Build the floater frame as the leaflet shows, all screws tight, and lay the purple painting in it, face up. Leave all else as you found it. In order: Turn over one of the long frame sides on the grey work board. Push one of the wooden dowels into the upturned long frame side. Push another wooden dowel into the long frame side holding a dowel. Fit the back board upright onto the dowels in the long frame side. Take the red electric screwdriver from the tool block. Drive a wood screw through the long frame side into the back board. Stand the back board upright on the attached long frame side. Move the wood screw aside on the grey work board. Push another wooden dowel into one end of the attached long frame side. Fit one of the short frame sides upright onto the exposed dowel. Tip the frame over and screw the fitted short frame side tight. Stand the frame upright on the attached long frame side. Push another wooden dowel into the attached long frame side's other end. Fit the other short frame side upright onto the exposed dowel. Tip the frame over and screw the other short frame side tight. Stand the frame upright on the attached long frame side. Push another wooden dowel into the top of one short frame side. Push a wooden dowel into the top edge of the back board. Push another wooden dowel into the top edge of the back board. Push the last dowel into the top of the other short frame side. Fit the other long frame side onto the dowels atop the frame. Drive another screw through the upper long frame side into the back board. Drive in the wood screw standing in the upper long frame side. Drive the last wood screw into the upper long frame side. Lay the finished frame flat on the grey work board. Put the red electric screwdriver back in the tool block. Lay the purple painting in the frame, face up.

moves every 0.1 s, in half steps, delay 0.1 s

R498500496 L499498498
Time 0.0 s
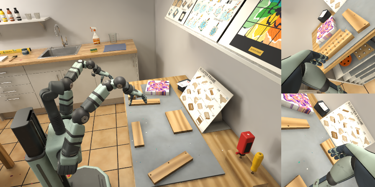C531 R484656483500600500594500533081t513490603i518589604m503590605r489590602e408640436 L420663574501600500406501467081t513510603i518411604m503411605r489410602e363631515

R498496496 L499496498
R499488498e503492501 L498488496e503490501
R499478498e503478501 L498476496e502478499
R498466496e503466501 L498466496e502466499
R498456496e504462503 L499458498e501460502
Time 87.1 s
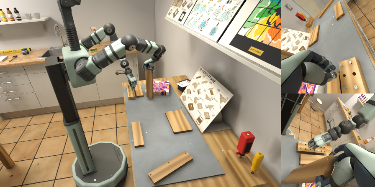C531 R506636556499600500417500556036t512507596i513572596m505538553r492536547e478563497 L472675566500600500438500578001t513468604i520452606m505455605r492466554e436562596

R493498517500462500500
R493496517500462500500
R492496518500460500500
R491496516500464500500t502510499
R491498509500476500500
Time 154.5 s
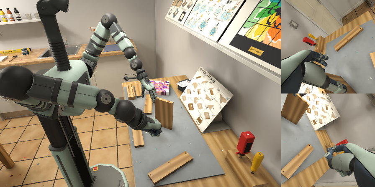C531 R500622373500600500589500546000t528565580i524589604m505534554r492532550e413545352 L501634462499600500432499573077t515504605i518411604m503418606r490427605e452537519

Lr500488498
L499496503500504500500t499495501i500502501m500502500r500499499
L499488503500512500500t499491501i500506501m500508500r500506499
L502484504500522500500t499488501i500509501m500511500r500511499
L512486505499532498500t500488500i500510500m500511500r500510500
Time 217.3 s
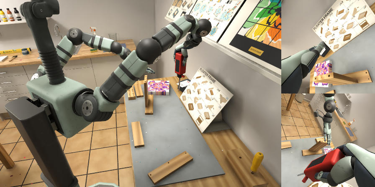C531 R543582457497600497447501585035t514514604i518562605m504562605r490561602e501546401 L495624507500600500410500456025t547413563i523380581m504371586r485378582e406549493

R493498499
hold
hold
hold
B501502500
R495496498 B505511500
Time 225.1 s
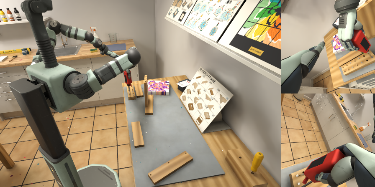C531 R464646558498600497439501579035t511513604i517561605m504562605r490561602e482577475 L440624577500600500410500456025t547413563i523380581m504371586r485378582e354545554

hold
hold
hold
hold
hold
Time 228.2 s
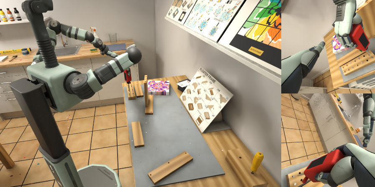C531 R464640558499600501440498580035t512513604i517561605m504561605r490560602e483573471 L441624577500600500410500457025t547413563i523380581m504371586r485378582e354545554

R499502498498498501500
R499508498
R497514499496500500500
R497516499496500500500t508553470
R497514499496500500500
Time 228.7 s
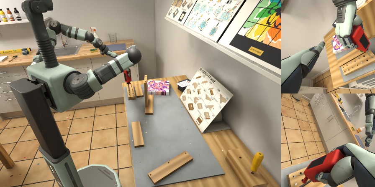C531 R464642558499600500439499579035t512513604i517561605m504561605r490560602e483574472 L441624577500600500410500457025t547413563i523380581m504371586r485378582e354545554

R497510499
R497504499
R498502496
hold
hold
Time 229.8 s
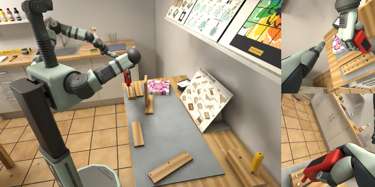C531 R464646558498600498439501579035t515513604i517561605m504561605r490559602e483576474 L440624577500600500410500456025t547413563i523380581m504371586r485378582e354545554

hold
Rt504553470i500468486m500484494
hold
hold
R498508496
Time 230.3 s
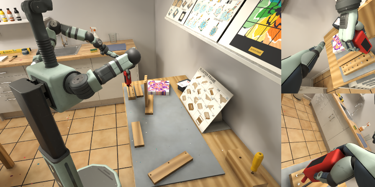C531 R464646558499600498439501579035t515513604i517561605m503561605r490559602e483576474 L440624577500600500410500456025t547413563i523380581m504371586r485378582e355545554

hold
hold
hold
hold
Rt503553470
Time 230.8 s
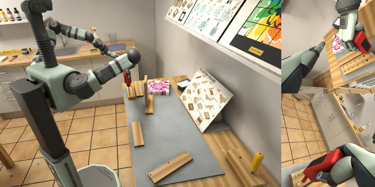C531 R464646558499600498439501579035t515513604i517561605m503561605r490559602e482576474 L440624577500600500410500456025t547413563i523380581m504371586r485378582e355545554

hold
hold
R500508496
hold
hold
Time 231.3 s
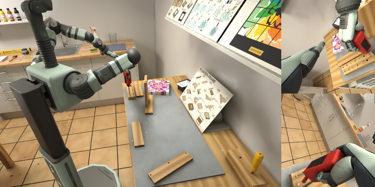C531 R464646558499600498439501579035t513513604i517561605m503561605r490560602e482576474 L440624577500600500410500456025t547413563i523380581m504371586r485378582e355545554

hold
hold
R500504496
R500500496
R500490496
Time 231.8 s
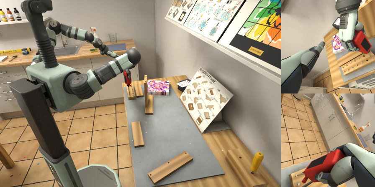C531 R464646558499600498439501579035t512513604i517561605m503561605r490560602e483576474 L440624577500600500410500457025t547413563i523380581m504371586r485378582e355545554

R498476496
R497458499
R496448497
R496454497
R496466497
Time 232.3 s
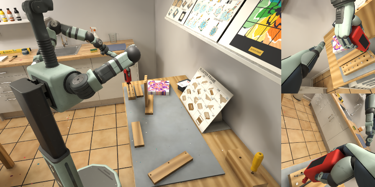C531 R464640558498600497439501580035t512513604i517561605m503561605r490560602e482572473 L441624577500600500410500457025t547413563i523380581m504371586r485378582e354545554

R499480498
hold
hold
hold
hold
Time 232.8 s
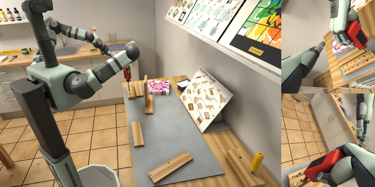C531 R464636558498600497439501579035t512513604i517561605m503561605r490560602e481570473 L441624577500600500410500456025t547413563i523380581m504371586r485378582e354545554

hold
R496496497
R496498497
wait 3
R506476477
R514454454
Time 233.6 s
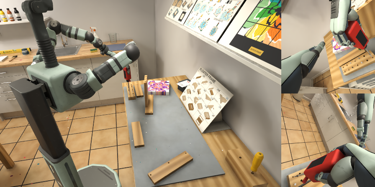C531 R464636558498600497439501579035t512513604i517561605m503561605r490560602e481570473 L440624577500600500410500456025t547413563i523380581m504371586r485378582e354545554

R523436433500502500500
R526428422
R530422416500504500500
R529424419e510478426
R530424420498502501500e505480429
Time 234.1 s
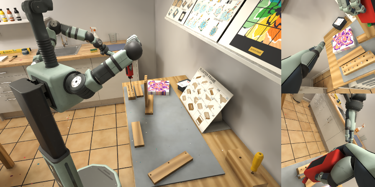C531 R471619540499600498441501581035t512513604i517561605m503561605r490560602e485562455 L441624577500600500410500457025t547413563i523380581m504371586r485378582e354545554

R528424421498502501500
R528422421498502501500
R527422420500502500500
R527422420500504500500
R528422421t507553471r501491498
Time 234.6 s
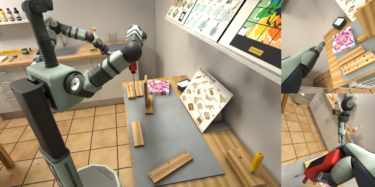C531 R479600519498600498443500582035t512513604i517561605m503562605r490560602e484557436 L441624577500600500410500457025t547413563i523380581m504371586r485378582e355545554

R539424425498502501500
R550430432498502501500
R572444452498504501500
R590460474
R605478496499504498500
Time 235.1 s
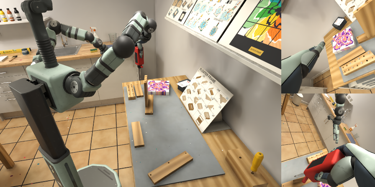C531 R493583502496600498445500584035t513513604i517561605m503561605r489560602e477548428 L441624577500600500410500456025t547413563i523380581m504371586r485378582e355545554

R605488509
R589494513500502496500
R564496509e506520579
R532496501
hold
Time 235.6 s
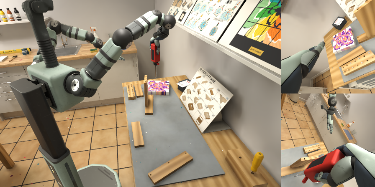C531 R516582504497600497447501585035t513513604i517561605m503561605r489560602e474545448 L441624577500600500410500457025t547413563i523380581m504371586r485378582e355545554

hold
hold
hold
hold
R497498504
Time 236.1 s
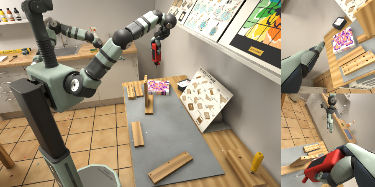C531 R517582504498600498447501585035t513513604i517561605m503561605r489560602e474546450 L441624577500600500410500456025t547413563i523380581m504371586r485378582e355545554

R496498505
hold
hold
hold
B501502496
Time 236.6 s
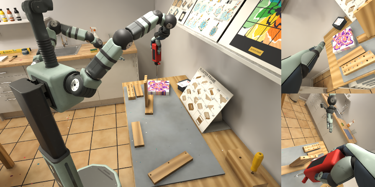C531 R517582505498600498447501585035t513513604i517561605m503561605r489560602e475546451 L441624577500600500410500457025t547413563i523380581m504371586r485378582e355545554

B504505485
B508510471
B512515457
B516520445
R495498503 B519523436
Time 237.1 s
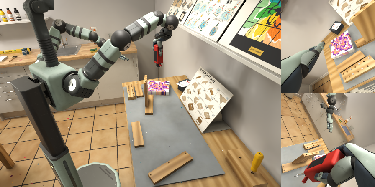C531 R520582496497600498455501589035t513513604i517561605m503561605r489560602e473547448 L450624575500600500406500465025t547413563i523380581m504371586r485378582e361545560

B521524429
B522525425
B523526422
B522527423
B521525428
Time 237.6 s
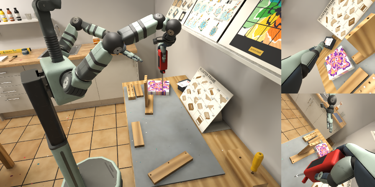C531 R523582472497600499480501598035t513513604i517561605m503561605r489560602e465547438 L477624567500600500400500491025t547413563i523380581m504371586r485378582e385545575

B519523434
B517520442
B513516453
B509512466
B505507481
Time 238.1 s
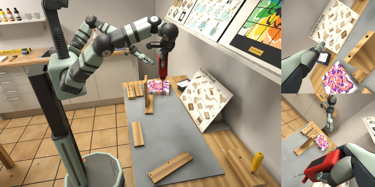C531 R520582453497600499501501600035t513513604i517561605m503561605r489560602e456546431 L496624556500600500401500513025t547413563i523380581m504371586r485378582e409545583

hold
hold
hold
hold
hold
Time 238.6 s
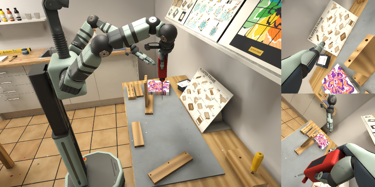C531 R519582451497600499503501600035t513513604i517561605m503561605r489560602e454546430 L497624554500600500401500515025t547413563i523380581m504371586r485378582e413545583

hold
Lt506504502i499503503m500501501
Lt518523514i498511512m500508508r501503504
Lt515548529i496522518m500522515r502512511
Lt491570538i496524517m500530516r503518514
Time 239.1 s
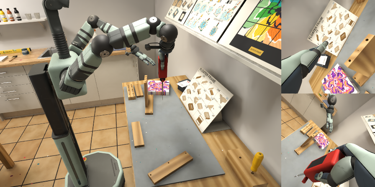C531 R520582451497600499503501600035t513513604i517561605m503561605r489560602e454547431 L497624554500600500401500515030t558423569i521385588m504376590r485380584e413545583

Lt452578529i497522513m500528512r503521514
Lm500519505r502517509
Lt465532501r502514506
Lr501509503
Lt495500499i500501500m500502500r501506502
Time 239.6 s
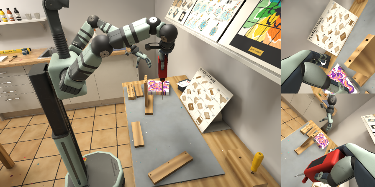C531 R520582451497600499503501600035t513513604i517561605m503561605r489560602e455547431 L497624554500600500401500515081t516507604i518411604m504409605r489407601e413545583

L497500499494500501500t498494500i500504501m500505500r500506501
L498504496483498502500t499490501i500507501m500508500r500508500
L501510493473496505500t499489501i500509501m500511500r500510500
L501514493469496505500t499489500i500511500m500511500r500511500
L501514490467496506500t500488500i500511500m500511500r500511500
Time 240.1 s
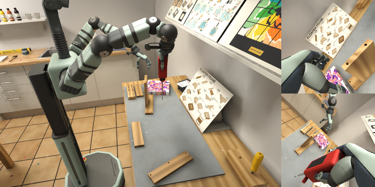C531 R520582451497600499503501600035t513513604i517561605m503561605r489560602e455547431 L498625552497599486401499513066t513498605i518420606m504419605r490419602e414548587

L501514488465496507500t500489500i500511500m500511500r500511500
L501516488465496507500t500496500i500510500m500511500r500511500
L501516488467496506500t500496500i500505500m500505500r500505500
L501516488465496507500t500501500i500500499m499500500r500504500
Rt505553471i500468485m500484494r502491497 L501514488465496507500t500495500i500502500m499500500
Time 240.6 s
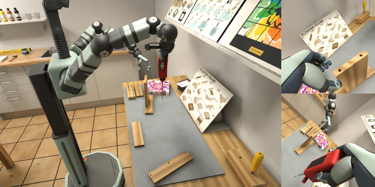C531 R520582451497600499503501600035t513513604i517561605m503561605r489560602e454547431 L499630548491590458401495510041t513487605i518434605m504433605r490433602e415558595

L501516488465496507500t500499500i500502500m500502500
L502516487467496506500t500497500m500501500
L501516486467496506500t500501500m500502500
L501516488467496506500
L499514489469496505500t500501500
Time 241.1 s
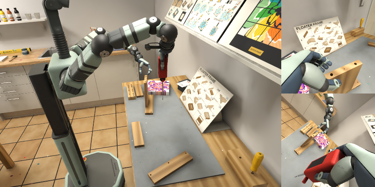C531 R520582451497600499503501600035t513513604i517561605m502561605r489560602e454546431 L500634544487572432401491509038t513486605i518435605m503434605r490435602e417570602

L498512492475496504500
L498506496486498503500
hold
hold
hold
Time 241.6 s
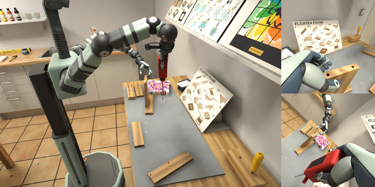C531 R520582451497600499503501600035t513513604i517561605m502561605r489560602e454546431 L500636542486561422401489509038t513486605i518435605m503435605r490435602e418578605

L497498499
L499500498
L502502495499498498500
L505506488
L506512481500498500500
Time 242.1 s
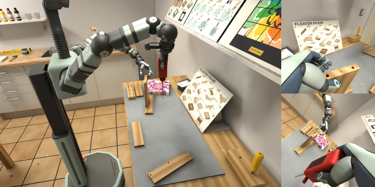C531 R520582451497600499503501600035t513513604i517561605m502561605r489560602e454546431 L501636541487561422401490508038t513486605i518435605m503435605r490435602e418578604

L503516476502498499500
L497518474
L495518473t500497500i500503500m500503500r500503500
L493516479t500495500i500505500m500505500r500505500
L492512486t500495500i500505500r500505500
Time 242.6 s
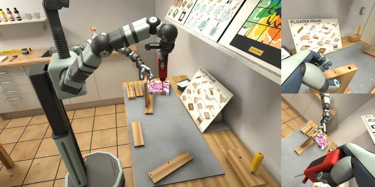C531 R520582451497600499503501600035t513513604i517561605m502561605r489560602e454546431 L502641534488562422401490507036t513485605i518437605m503436605r490436602e422580602

L494506494t500495500i500505500m500505500r500505500
L496500497t500495500i500505500m500505500r500505500
Lt500495500i500505500m500505500r500505500
Lt500495500i500505500m500505500r500505500
Lt500495500i500505500m500505500r500505500
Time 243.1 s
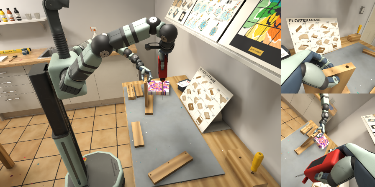C531 R520582451497600499503501600035t513513604i517561605m502561605r489560602e454546431 L501642533488562422401490507021t513478605i518445605m503444605r490444602e423581601

L496498502t500501500i500505500m500505500r500505500
Li500505500m500505500r500505500
Li500505500m501500500r500500499
Li500506500m500499500
Lr500498500
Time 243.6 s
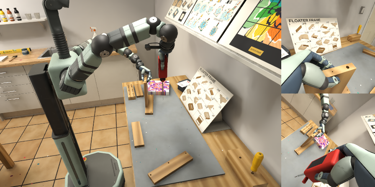C531 R520582451497600499503501600035t513513604i517561605m502561605r489560602e454546431 L501642533488562422401490507017t513480605i518451606m503449606r490448602e423581601

Lt501487497i500505498m500504499r500501500
Lt502476492i499509495m500508497
Lt503468487i499515492m501510496r500504499
Lt503471488i499517492
L481498503498500492500t503472489r500504499
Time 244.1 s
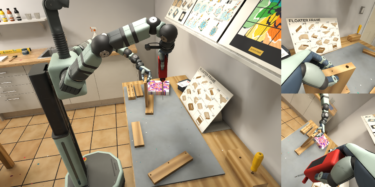C531 R520582451497600499503501600035t513513604i517561605m502561605r489560602e454546431 L501642533488562422401490507013t513476604i519452605m504450605r489448602e423581601

L459500504498500480500m500509496
L437502505498500471500t503471488
L425504504497500465500e445530550
L421510502497500461500
Rt504553471m502484494r502492498 L423516496497498461500t504471488i492516492
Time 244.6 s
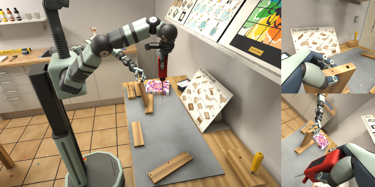C531 R519582451497600499503501600035t513513604i517561605m502561605r489560602e454546430 L489643534502561421401512507012t513477605i525454605m504451605r489449602e414584609

L428520489497498461500
L430526483497496461500
L432532480497494461500
L436538478498494462500t506471488i501516493r501504499
L439544476500494462500
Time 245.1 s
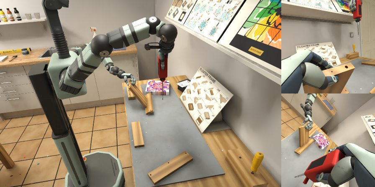C531 R519582451497600499503501600035t509514604i517560605m504562605r489561602e455546431 L472649531526555420411546502012t512477604i516452605m503451605r489450602e403599617

L443548474500494462500
L446550472501492461500i493517491m500507497r500502499
Rt509552471 L449552473501492459500i492518491
L454556473501494461500
L458560473501494461500i495517492e486604449
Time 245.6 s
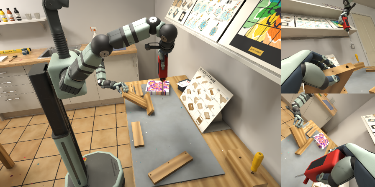C531 R519582451497600499503501600035t509514604i517560605m504562605r489562602e455546431 L458662525548542423432573498012t513477605i519453605m503452605r490451601e402623612

L463564470501494461500i498516493e470606444
L468566470502494462500e459602436
L472568470502494462500e456596426
Rt510552471 L477570469502492462500i492519490e452592415
L483568468505494463500e451584401
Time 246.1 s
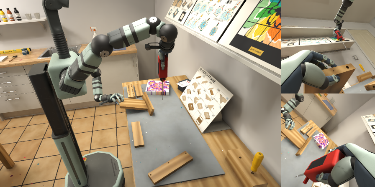C531 R520582451497600499503501600035t510514604i517561605m504562605r489561602e455547431 L451679518564523427462592496012t514478605i524454605m503452604r490451601e394650596

L488566470505494463500e451576383
L494560476504494469500i496518491e456564372
L497550481505496475500e463548368
L496534488504496486500i498517492e479524402
L494518497e492510452
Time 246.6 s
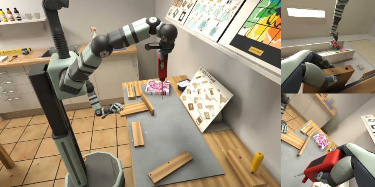C531 R520582451497600499503501600035t513513604i517561605m504562605r489560602e455547431 L449694511572506431489599498012t512477605i518453605m503452605r490450601e381668566

L496504502i499516493e499502489
Li502514494e501500502
hold
Li500516493
Lt506471488i498518492
